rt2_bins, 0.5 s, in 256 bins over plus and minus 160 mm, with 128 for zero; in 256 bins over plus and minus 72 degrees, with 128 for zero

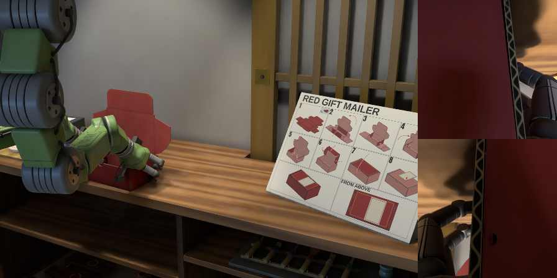R 528 -108 23, 71 -4 -71, 2 100 -4, 6, tips 19 -12 129, 18 10 128, -18 9 127, -18 -13 129. L 534 100 29, 71 1 -70, 2 100 4, 6, tips 19 12 128, 18 -10 126, -18 -10 128, -18 11 128. Base. Camera -591 -930 572, 83 46 -31, 48 -88 -2

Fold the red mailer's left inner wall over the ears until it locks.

0 127 128 119 128 123 128 247 128 127 128 128 131 130 128 129 129 128 127 128 128 128 117 128 123 128 249 128 128 128 128 126 129 128 126 129 128 130 129 128 128 128
